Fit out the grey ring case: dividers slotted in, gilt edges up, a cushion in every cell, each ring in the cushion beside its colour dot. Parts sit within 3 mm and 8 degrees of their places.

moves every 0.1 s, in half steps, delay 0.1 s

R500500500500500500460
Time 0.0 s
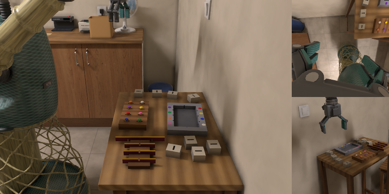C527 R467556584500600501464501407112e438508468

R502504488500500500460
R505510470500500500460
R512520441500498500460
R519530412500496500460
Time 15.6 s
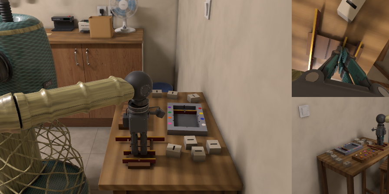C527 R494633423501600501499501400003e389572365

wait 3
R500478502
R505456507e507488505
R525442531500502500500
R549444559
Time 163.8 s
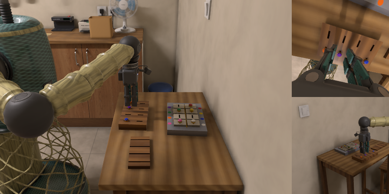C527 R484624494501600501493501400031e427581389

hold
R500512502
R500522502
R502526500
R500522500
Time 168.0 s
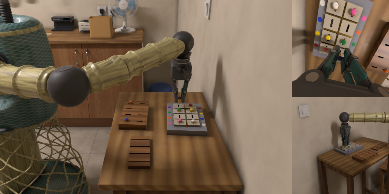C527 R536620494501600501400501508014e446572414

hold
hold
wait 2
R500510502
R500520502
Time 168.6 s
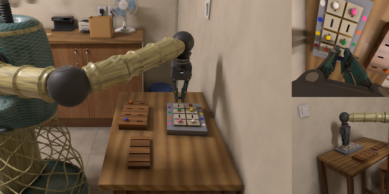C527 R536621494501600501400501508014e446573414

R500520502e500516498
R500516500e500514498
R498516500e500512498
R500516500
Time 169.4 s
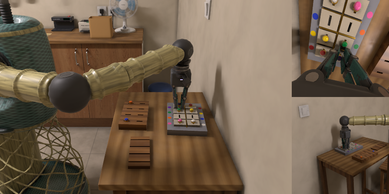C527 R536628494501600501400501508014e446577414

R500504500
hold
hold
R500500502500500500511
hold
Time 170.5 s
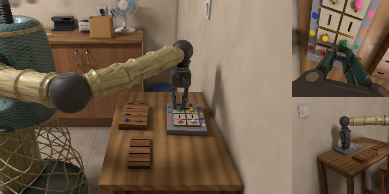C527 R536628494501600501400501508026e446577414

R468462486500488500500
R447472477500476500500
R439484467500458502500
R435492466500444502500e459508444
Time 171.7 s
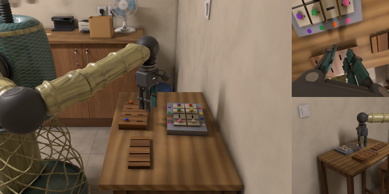C527 R498620476501600501453501412031e420578383

R434506468500444502500e450514459
R440508471500456502500
R459514481500474502500
R477518490500488502500
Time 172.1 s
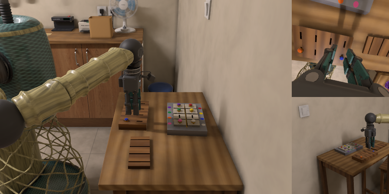C527 R485622470501600501489501401031e410581376

R490512496
R496504499500498500500
hold
hold
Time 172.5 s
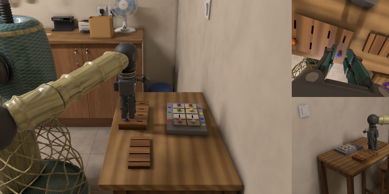C527 R482624469501600501493501400031e409581375

hold
hold
hold
R502510500
R502522500
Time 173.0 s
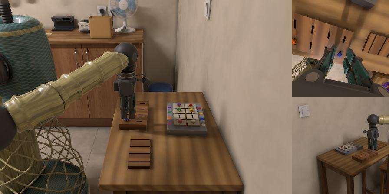C527 R483625469501600501493501400031e409582375

R500526500
R500522500
R500514500
hold
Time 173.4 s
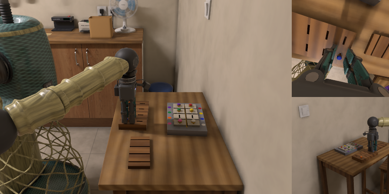C527 R483630469501600501493501400031e409584375

R500500502
R500500502500500500478
hold
hold
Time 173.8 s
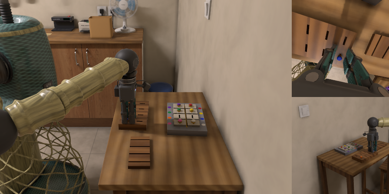C527 R483630469501600501493501400015e409584375

hold
hold
hold
R500474500
R502452500
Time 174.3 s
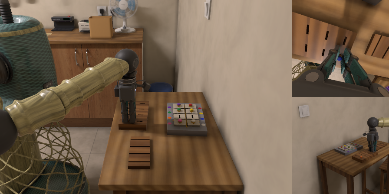C527 R483628469501600501493501400015e409583375

R510446502500504500500e510478510
R522454504500508500500
R544464502500520500500
R564472503500534500500
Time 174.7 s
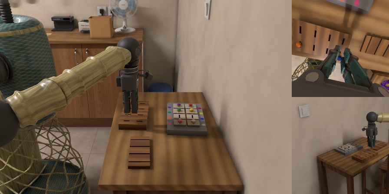C527 R488618469501600501485501401015e412578377

R576484505500548500500
R581494504498560500500e541492534
R581498504498566500500e544496538
R580500506500566498500e544494540
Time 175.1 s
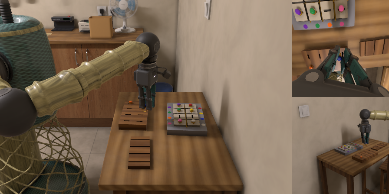C527 R505615470499600501446500416015e422575385

R580500506500566498500e538492537
R579502504498568498500e541492542
R581502504498568498500e541492544
R581500504498568498500e541492546
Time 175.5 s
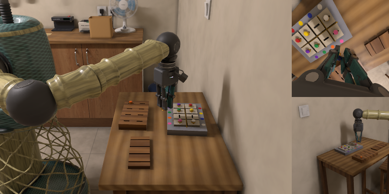C527 R523615470500600501412500453015e431573395

R579500504498568498500e540494548
R579504504498564498500
R576508505500552498500
R568512504500538498500
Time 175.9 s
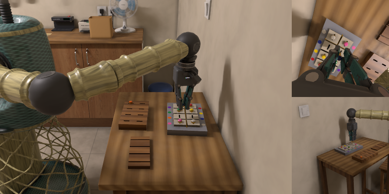C527 R540616471499600501400499497015e440572406

R546518502498524498500
R524522502498512498500
R508514501
hold
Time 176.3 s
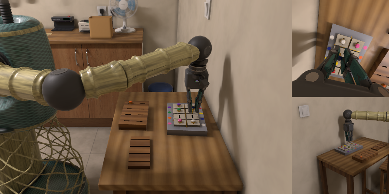C527 R547620471500600501400500508015e444574411

R500500500500500498500
R500500500
hold
hold
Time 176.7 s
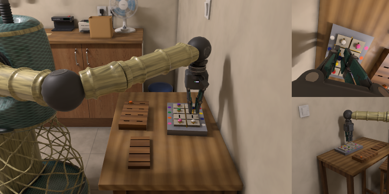C527 R547620471501600501400501508015e444574410

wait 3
R500510502
R500520502
R500522500
R500516500
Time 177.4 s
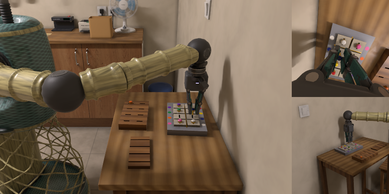C527 R547623471501600501400501508015e444575410

R500514502
R500516502
R500516500
R500514500
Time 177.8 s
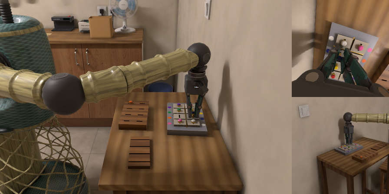C527 R547626471501600501400501508015e444577410

R500510500
R500506502
hold
hold
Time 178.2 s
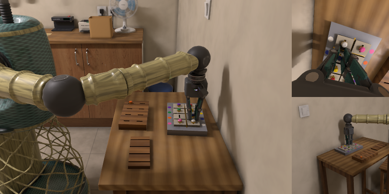C527 R547628471501600501400501508015e444578410

R500500500
hold
R500500500500500500511
hold
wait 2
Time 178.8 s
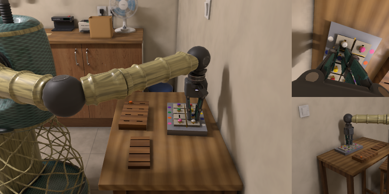C527 R547628471501600501400501508026e444578410

hold
hold
R495480503500500500504
R486462508500498500500
R462460522500486500500e488486486
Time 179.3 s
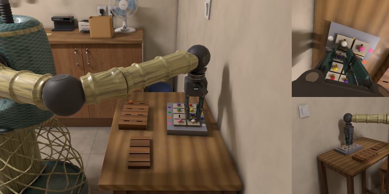C527 R546624472501600501400501508030e443576409

R437472536500474500500e484494477
R426486542500458500500e480500472
R421494543500444500500
R421500545500436502500
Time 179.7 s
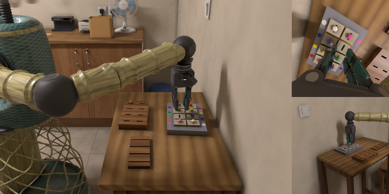C527 R531621481502600501402502478030e439575403

R421498545500432502500
R421498545500428502500
R421500545500428502500e490510486
R421500545500430502500
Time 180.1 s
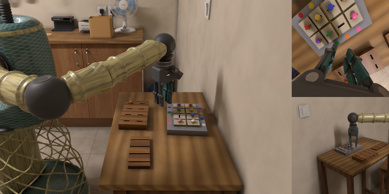C527 R513620490502600500427501432030e436575399

R421502545500428502500
R421500545500430502500
R423500545502434502500e498508498
R426504542502444502500e500516498
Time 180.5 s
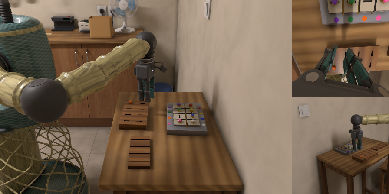C527 R496621500502600501470501405030e434576398

R433510537500456502500
R453514526500472502500
R475518516500486502500
R491514507
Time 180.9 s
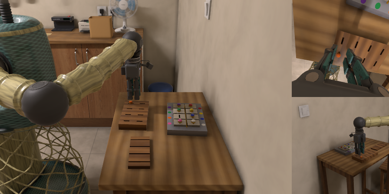C527 R486623506501600500493500400030e435578398

hold
hold
hold
hold
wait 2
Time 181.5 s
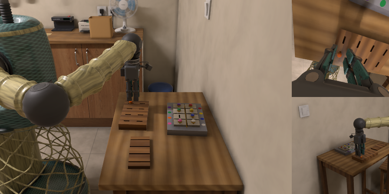C527 R486624506501600500493501400030e435578398

R498510500
R498522500
R500524500
R500520502
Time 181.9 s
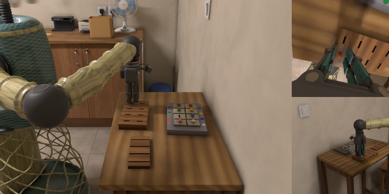C527 R485628506500600500493500400030e435580398

R500512502
R500506500
hold
hold
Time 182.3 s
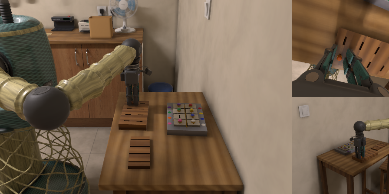C527 R485630506501600500493500400030e435581398

R500500500500500500479
hold
hold
hold
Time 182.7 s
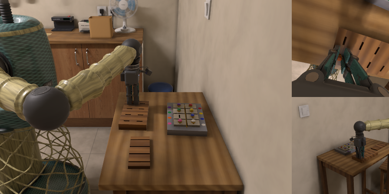C527 R485630506501600500493501400015e435581398

hold
hold
R500476502
R500452500e500480502
R507446497500504500500e498480500
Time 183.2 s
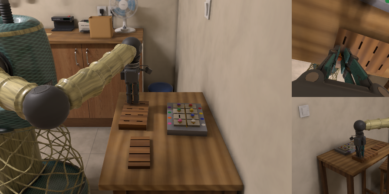C527 R486625506501600501493501400015e435579398

R516456491500508500500
R534464478500520500500
R549470466500534500500
R558482459500548500500
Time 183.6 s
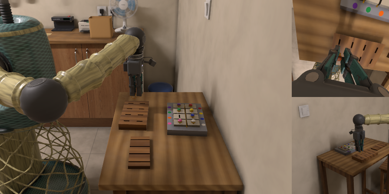C527 R492616502500600501478501403015e434574398

R560492458500558500500e496494497
R560498460500564500500e498500498
R560500458500568498500e500498500
R560500458498568498500
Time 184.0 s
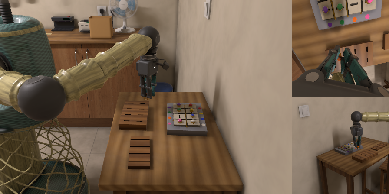C527 R505615492500600501436501424015e433573397

R560500458498566500500
R560500460500566500500
R560500460500566498500
R560500458498566498500e505498507
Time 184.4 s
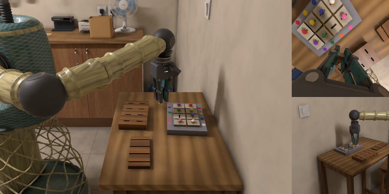C527 R519616483500600501407500464015e434571398

R560502460498562498500e510502512
R557508461498550498500
R553512465498538498500
R537518476500524500500
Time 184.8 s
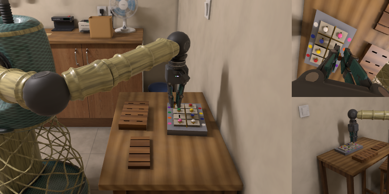C527 R531617474500600501400500503015e436572401

R519520487500510500500
R507514495
R500504500498500498500
hold
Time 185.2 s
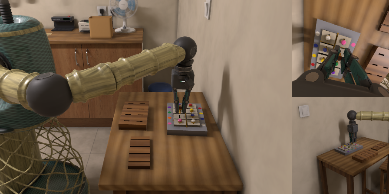C527 R534620472501600501400501508015e437573402

R500498502500500500500
hold
hold
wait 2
R500510500
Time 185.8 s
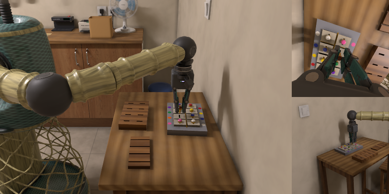C527 R534620472501600501400501508015e437573402

R500520500
R500522500
R500518500
R498516502
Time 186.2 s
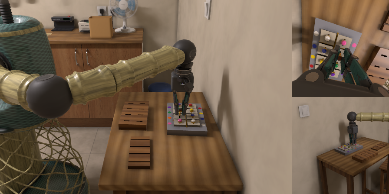C527 R534623472501600501400501508015e437575401

R498518500
R500516500
R500514500
R500510502
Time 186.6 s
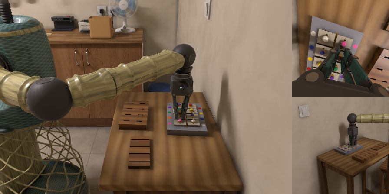C527 R534627472501600501400500508015e437576401

R500506500
hold
hold
hold
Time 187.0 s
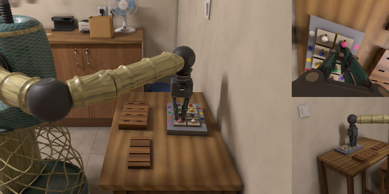C527 R534628472501600501400501508015e437577401

R500500500500500500511
hold
hold
hold
hold
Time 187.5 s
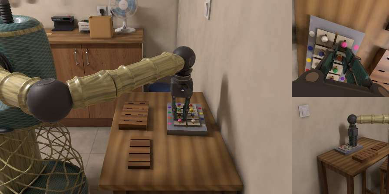C527 R534628472501600501400501508026e437577401

hold
R500478502500500500540
R500450502500500500540e501482504
R501414506500500500540e502464511
R502394514500500500540e503450517
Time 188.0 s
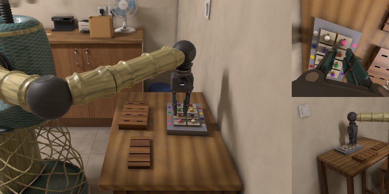C527 R534618472501600501400501508026e437572402

R504386535500500500540e513442533
R506400556500500500540e522448547
R510440573500500500540e528466551
R509478577498500500533e532484552
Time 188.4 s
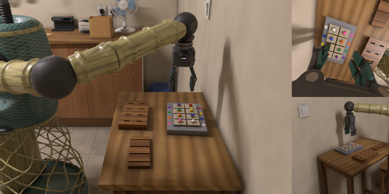C527 R535598483501600501400501508079e441562411

R507500562
R505502541
R501500518
hold
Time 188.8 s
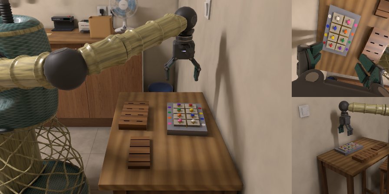C527 R536598493501600500400501508100e445561417

R500500500
hold
hold
hold
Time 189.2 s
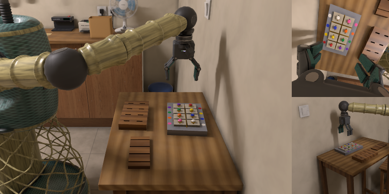C527 R536598493501600500400501508100e445561417

hold
hold
hold
hold
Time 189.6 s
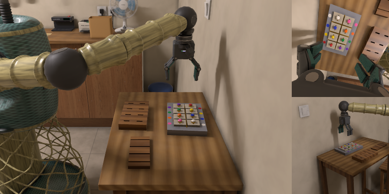C527 R536598493501600500400501508100e445561417

done
